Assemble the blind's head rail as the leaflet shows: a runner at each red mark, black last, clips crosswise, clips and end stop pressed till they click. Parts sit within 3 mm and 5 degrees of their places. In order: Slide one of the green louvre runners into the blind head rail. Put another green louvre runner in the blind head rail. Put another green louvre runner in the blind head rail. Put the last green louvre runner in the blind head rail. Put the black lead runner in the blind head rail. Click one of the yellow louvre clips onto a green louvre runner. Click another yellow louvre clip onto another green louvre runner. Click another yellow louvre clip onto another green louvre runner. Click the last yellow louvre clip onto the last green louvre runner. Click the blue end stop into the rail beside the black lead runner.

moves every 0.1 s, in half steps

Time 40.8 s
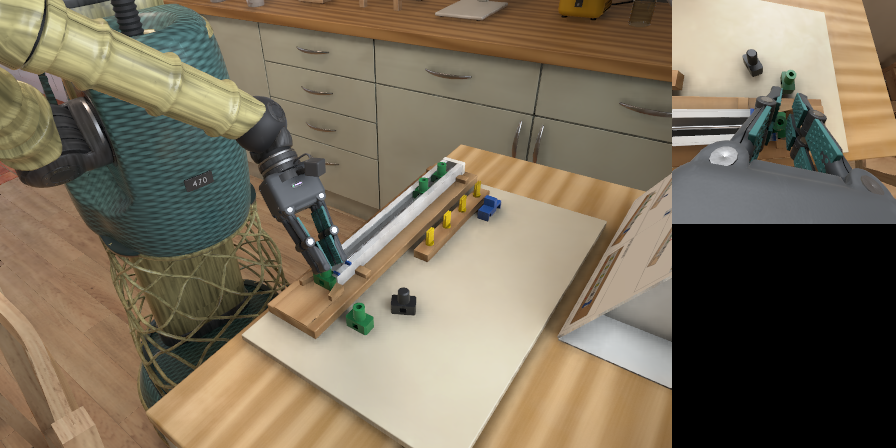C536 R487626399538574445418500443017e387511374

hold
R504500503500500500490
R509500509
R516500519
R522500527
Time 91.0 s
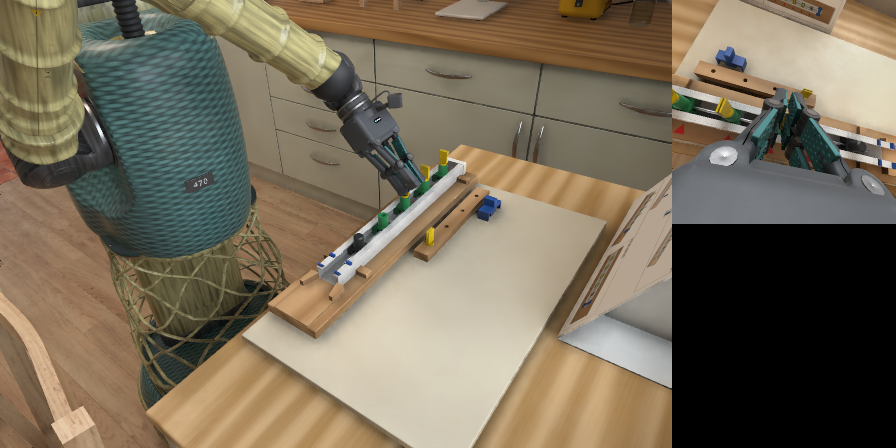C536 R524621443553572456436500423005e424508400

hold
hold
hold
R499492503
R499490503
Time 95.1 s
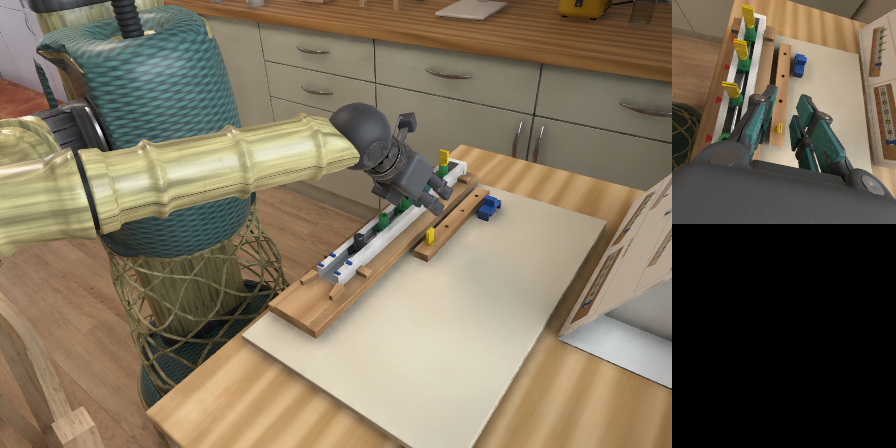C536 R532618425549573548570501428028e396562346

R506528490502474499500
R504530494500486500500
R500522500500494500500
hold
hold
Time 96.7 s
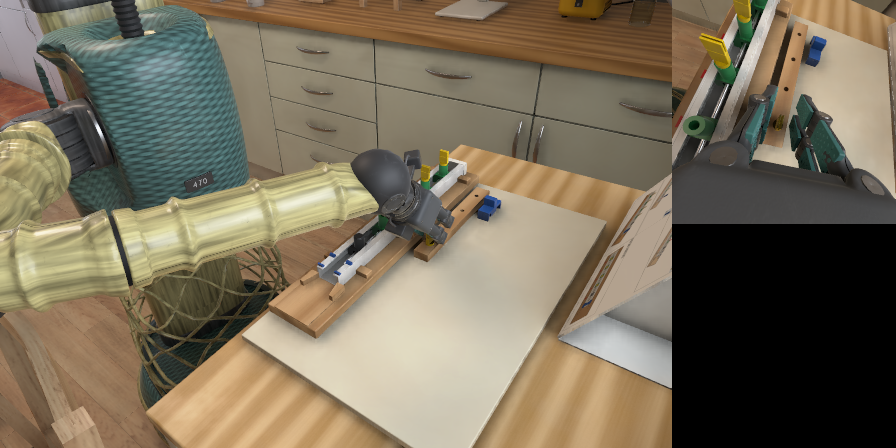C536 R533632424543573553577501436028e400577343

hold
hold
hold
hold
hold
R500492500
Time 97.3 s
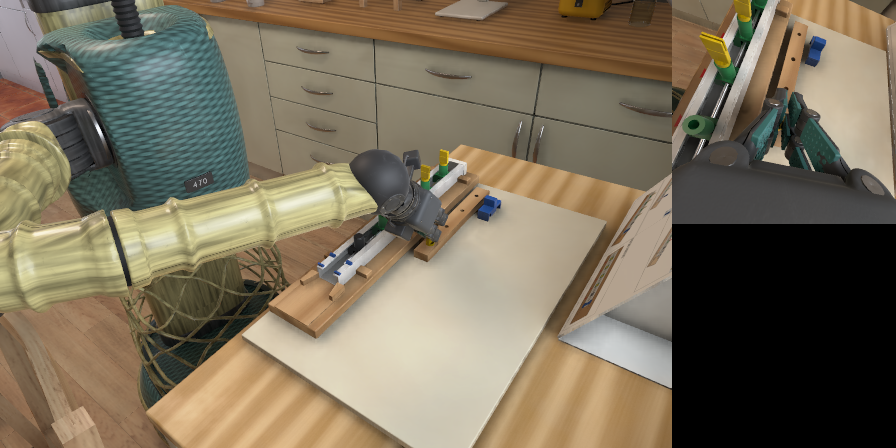C536 R533632424543573553577500436005e399577343

R500482500
R498470501500504500500
R496460502500508500500
R493458503500516500500
R489466505500528500500
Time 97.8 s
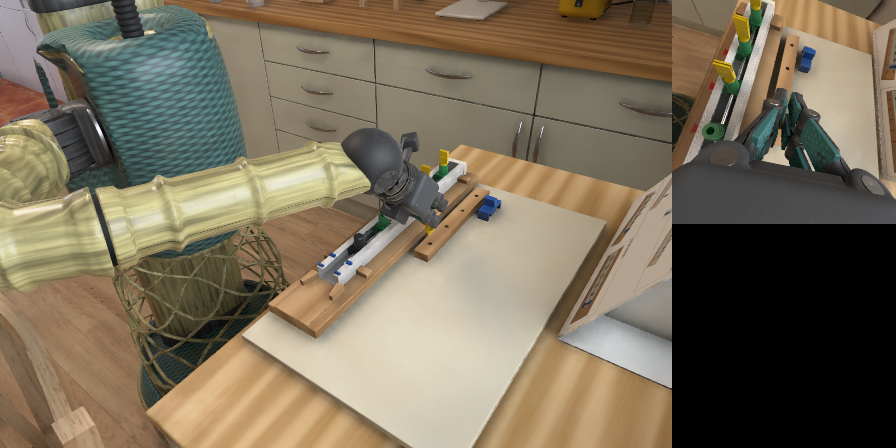C536 R532624424547573550573501431005e397570344

R487474506500534500500
R485480505500536500500
R485486505500536500500
R485488505498536501500e489376556
R485490505499536503500e496368571
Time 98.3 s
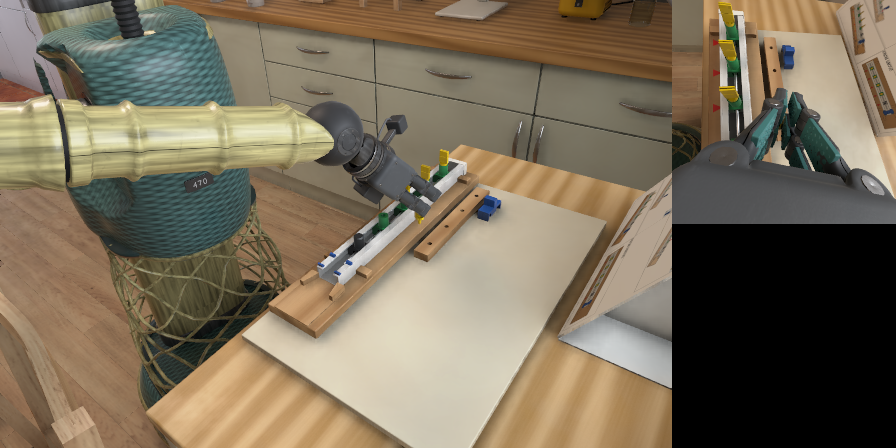C536 R528619426561573532545501411005e392541353

R486490507501536502500e501372581
R486492504500536500500e505386584
R484494503498536501500e508414572
R485492505499538503500e507448548
R485492505501538502500e508474525
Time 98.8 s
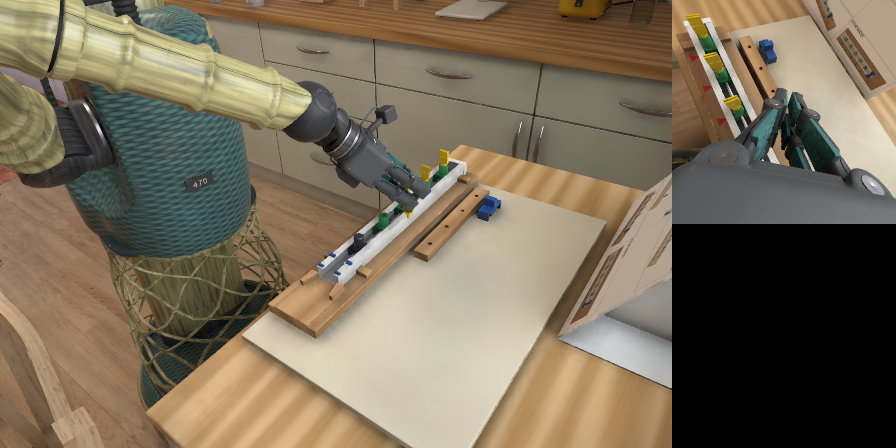C536 R524617427567573509513501401005e392515372

R485494505500536500500e510486515
R486492504499536498500e512488516
R486492504500536500500
R485494505500538500500
R485494505500538500500
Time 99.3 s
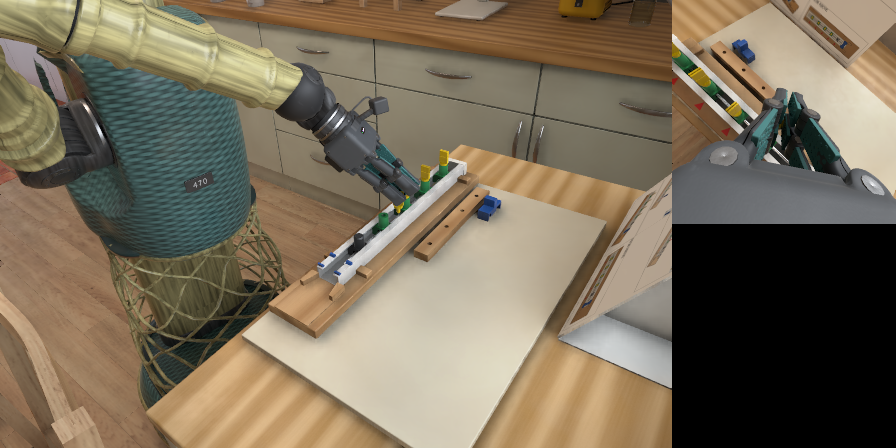C536 R520615428567573486478501403005e396511377

R485494505500536500500
R485494505498536501500
R483496506498536501500
R486498507501534502500
R486502504501532502500
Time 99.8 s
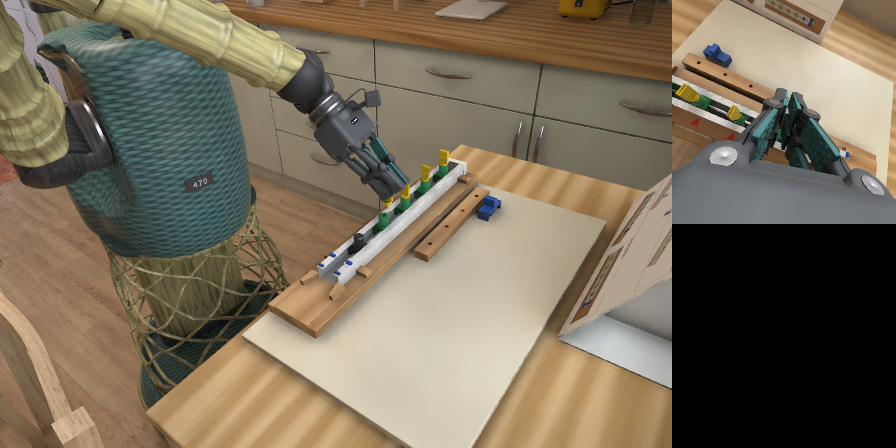C536 R515613429558573464447501415005e402505388

R488510503500526500500
R493516503498516501500
R498512501
R500506500500502500500
hold
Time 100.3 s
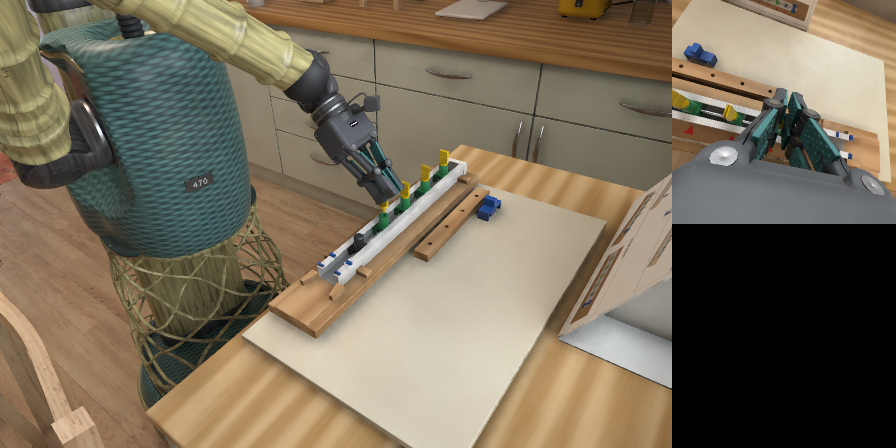C536 R514616429552573456436500424005e408503393

hold
hold
R500502500
R500506500501500502500
R500508500
R500510500
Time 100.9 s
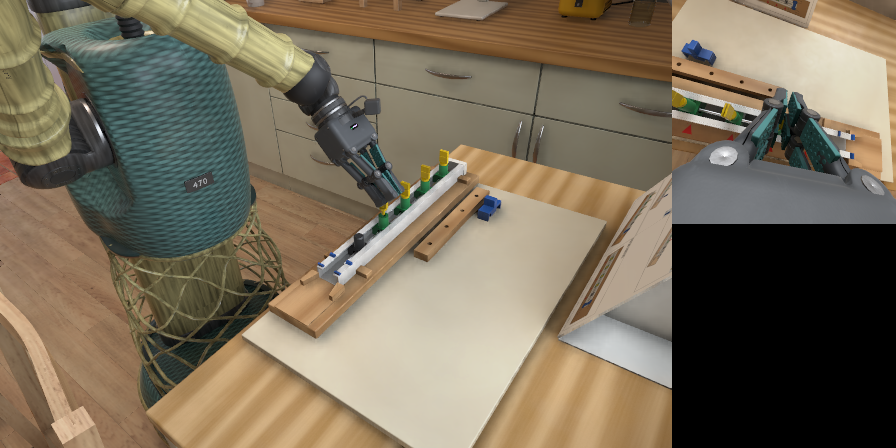C536 R513617429552574457436500424005e408504392

R498510501
R498510501
R500510500
R502510499
R502510499
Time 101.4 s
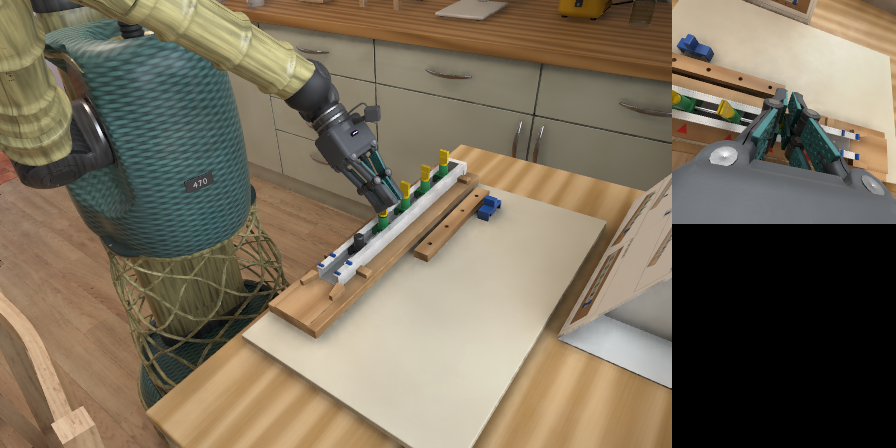C536 R513620429552574457436500424005e410505392

R501510502
R500514500
R502518499
R502522499
R504526498
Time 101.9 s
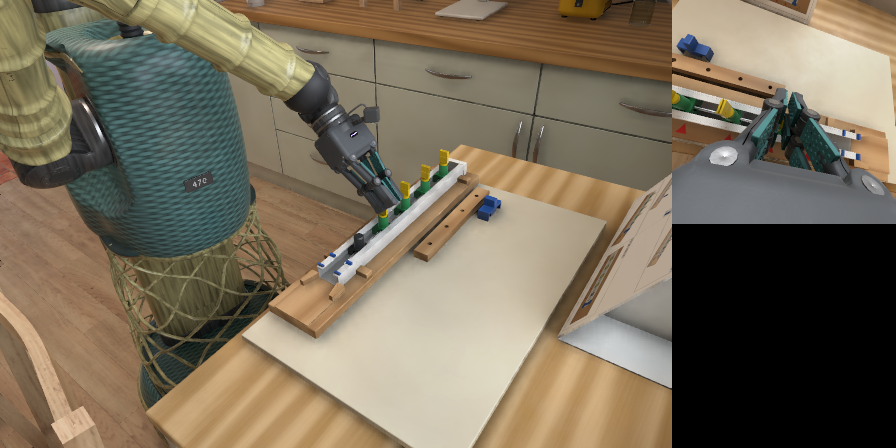C536 R513621429552573456435500424006e411506392

R502502499
hold
hold
hold
R501498502
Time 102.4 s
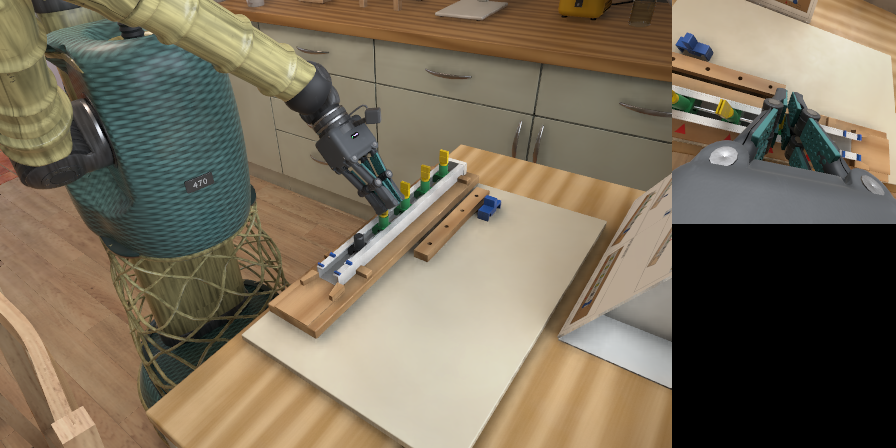C536 R514621429552574457436500423005e411506392

hold
R499496503
R498494501
R498492501
hold
hold
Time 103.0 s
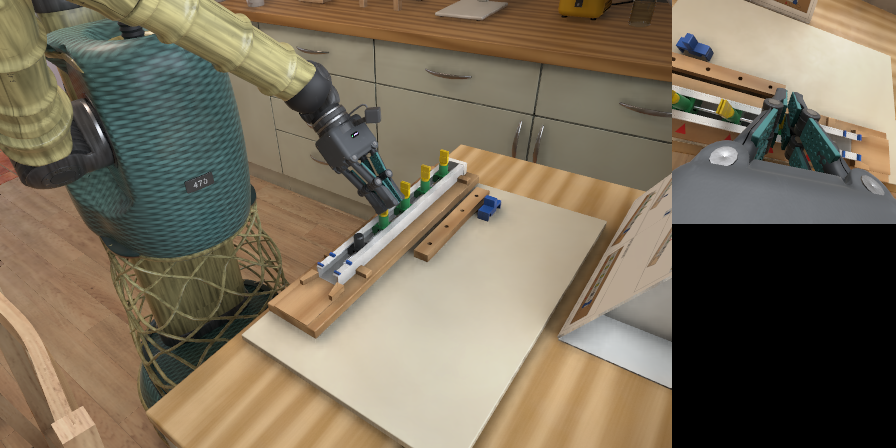C536 R513621429552574457436500424005e410506392

hold
R500500500
hold
hold
hold
R500500500
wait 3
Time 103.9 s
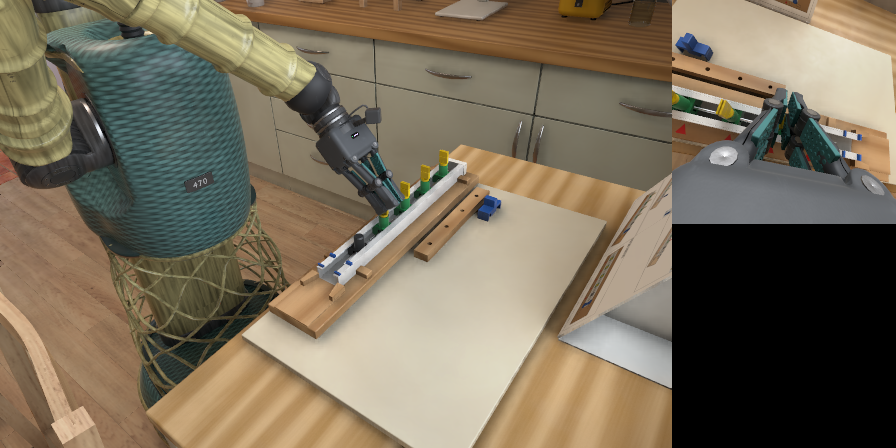C536 R514621429552574457436500424005e411506392

R500500500500500500526
hold
hold
hold
R499498503
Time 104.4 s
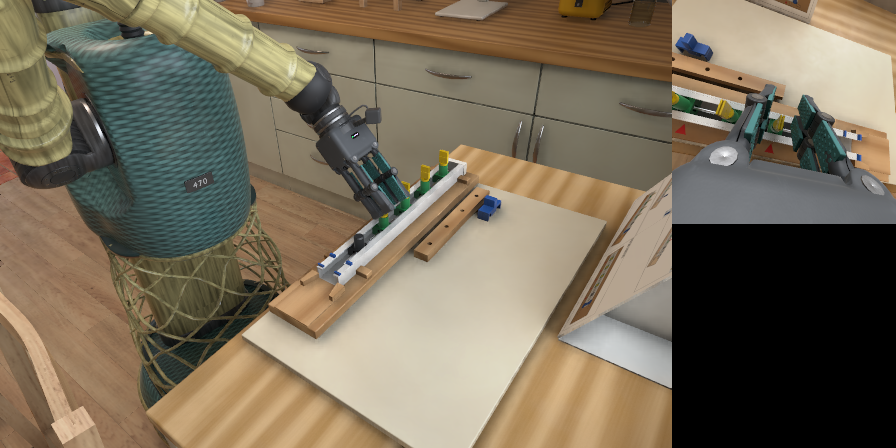C536 R514621429552574457436500424032e411506392

R499486503
R502472504
R517456507
R536450511503500501500
R562470519
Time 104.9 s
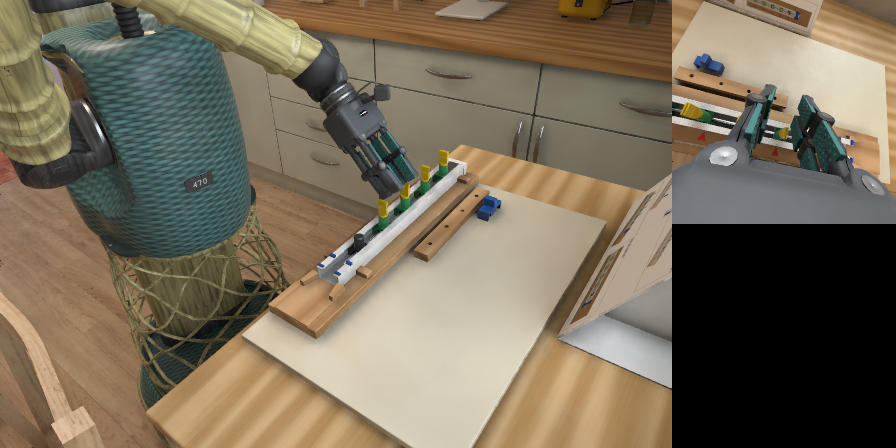C536 R519611431552574457435501424032e408503394

R584496527501500502500
R595514532502500504500
R595518532502500504500
R592518531503500501500
R594520530503500501500
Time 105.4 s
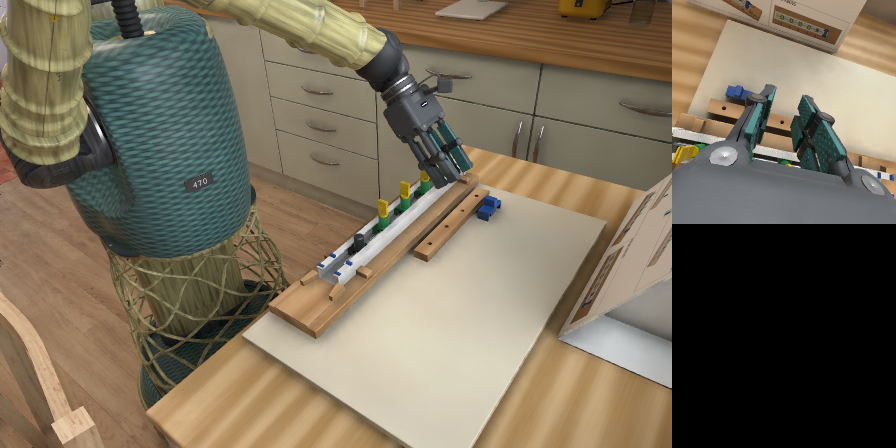C536 R545615439549577459435500424032e429510402

R594520530503500501500
R592522531503498501500
R576532526503498501500
R556542520
R532540511500500500500
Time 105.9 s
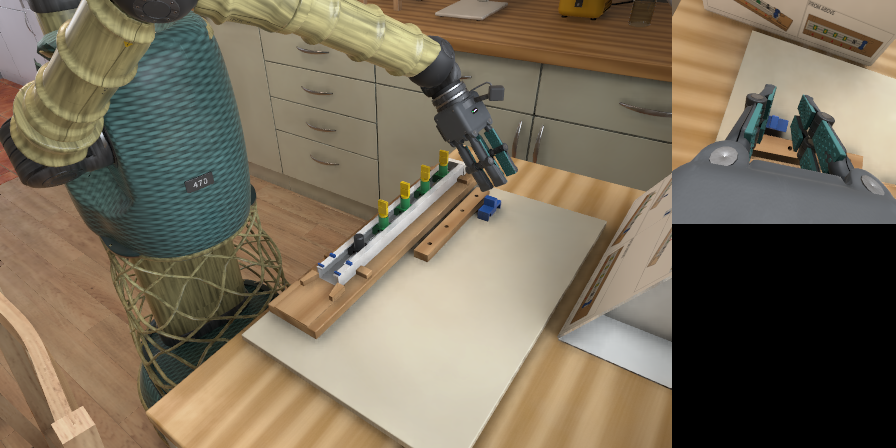C536 R565624446547579460435500424032e447523410

R511530504
R501518502
hold
hold
hold
R499506498
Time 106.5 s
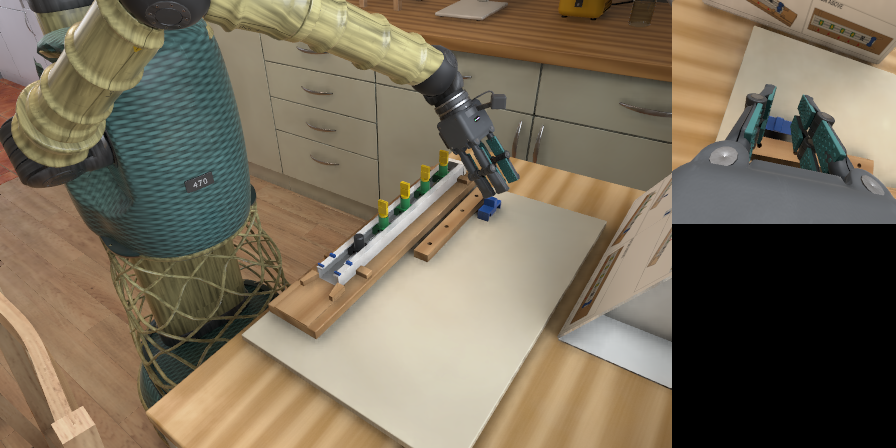C536 R566627447547579460435500424032e450525411

R499514498500498500500
R500520500
R500522500
R498520501
R498516501
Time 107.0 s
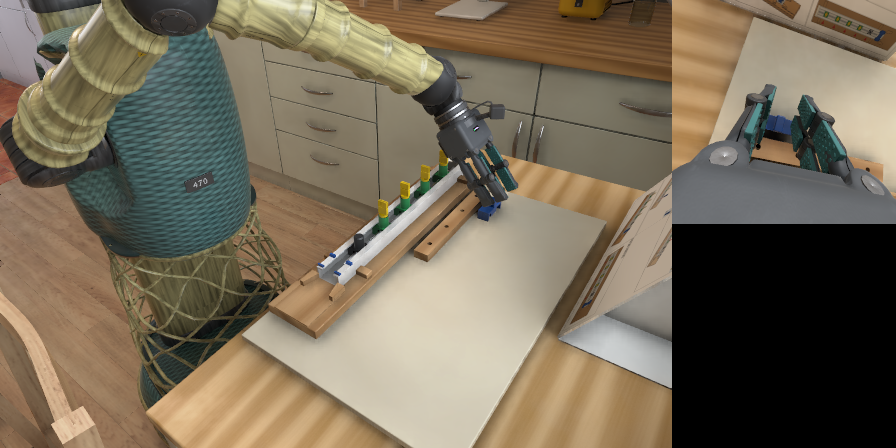C536 R566632446547579460436500424032e452527410

R500510500
hold
R500500500
hold
R500500500500500500468
R500500500
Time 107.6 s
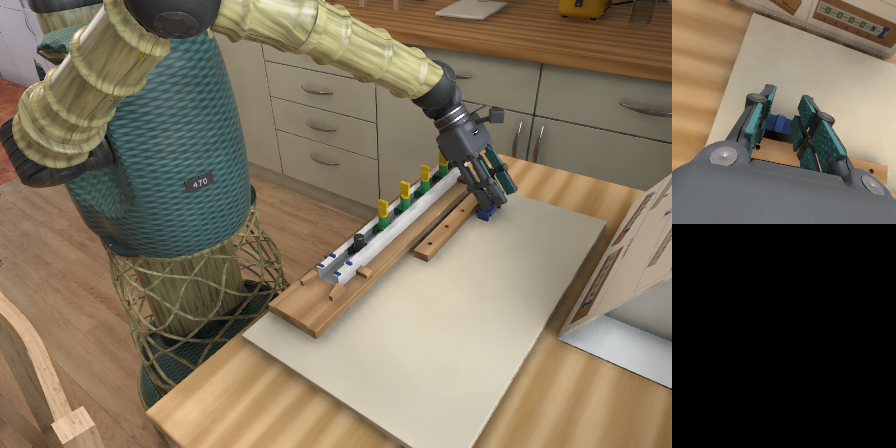C536 R566633446547579460436500424031e452528410

hold
hold
R500498500
R500486500
R497472499
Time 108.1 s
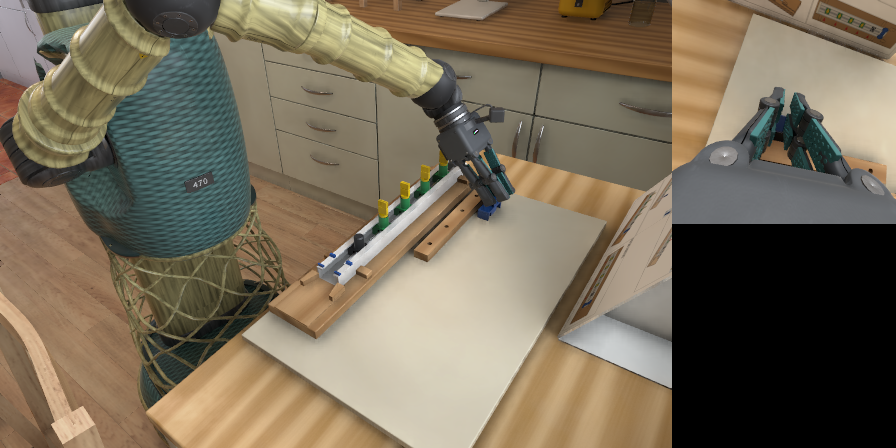C536 R566632446547579460436500424011e452527410

R492450497500496500500
R485432492500490500500
R472422482500482500500e437458461
R457430474500474500500e422462444
R448446469502468499500e415474428
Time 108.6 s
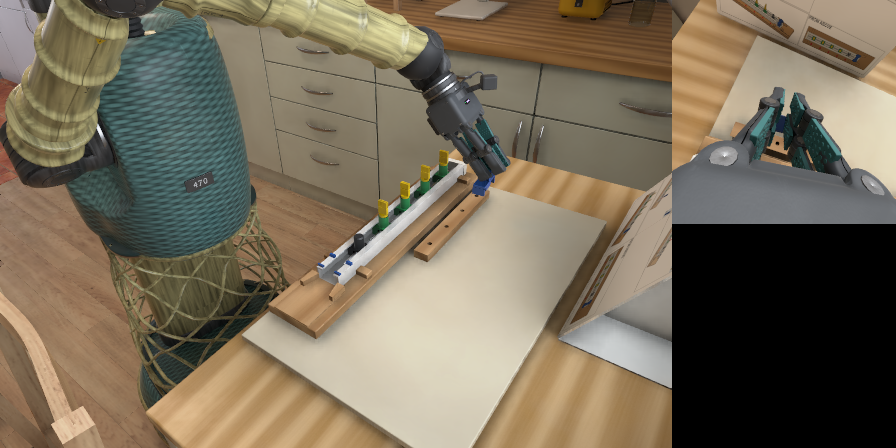C536 R560615443553578467446500416011e438518402

R442464468502464499500
R442480468500464500500
R442490468501464502500
R442494468501464502500
R442496468501464502500
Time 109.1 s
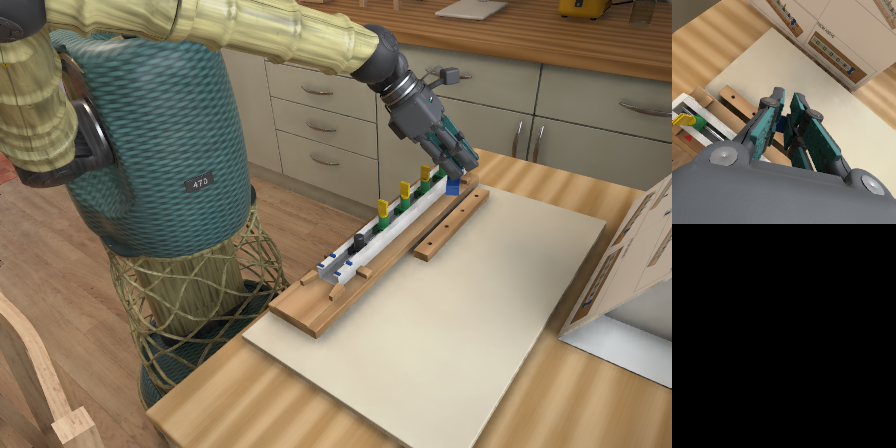C536 R544609434561578487478501402011e415518381

R441496468500462500500
R441496468500462500500
R440496467501464502500
R440498467501464502500
R442498468501464502500
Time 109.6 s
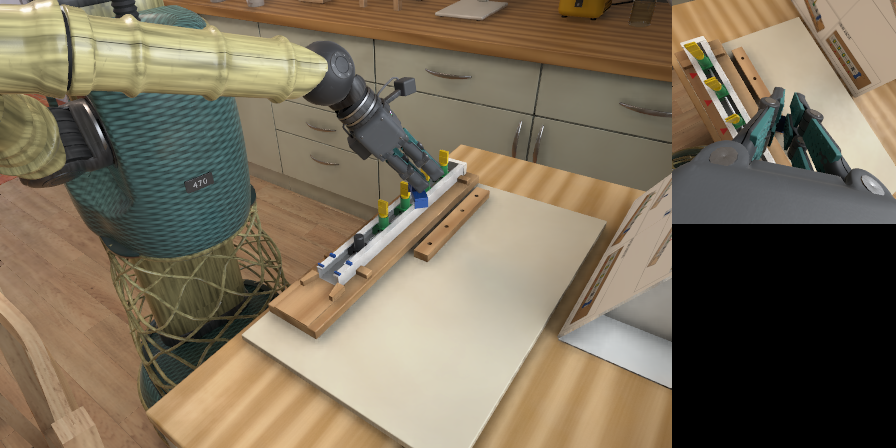C536 R527607425562578508513500401011e392528361

R441498468501462502500
R441496468501462502500
R440498467501464502500
R440498467501464502500
R441498468501462502500
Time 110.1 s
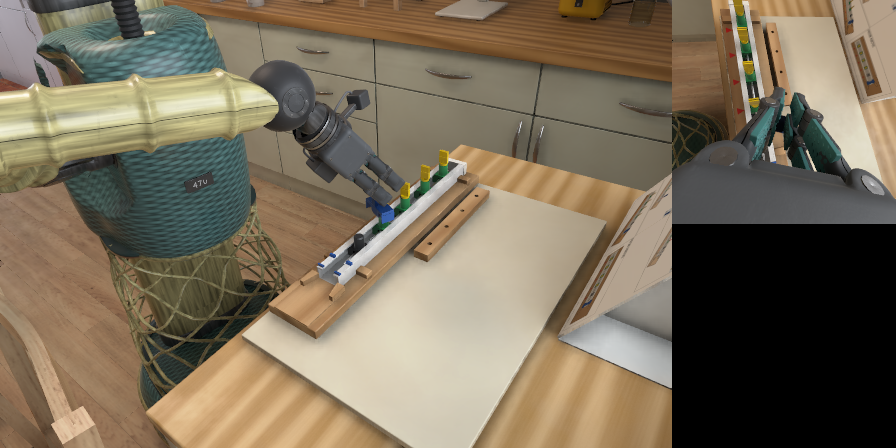C536 R510606416555578529546500411011e371547346

R441502468501462502500
R441508468500464500500
R444520471500466500500
R450536475501468502500
R466548481502476504500
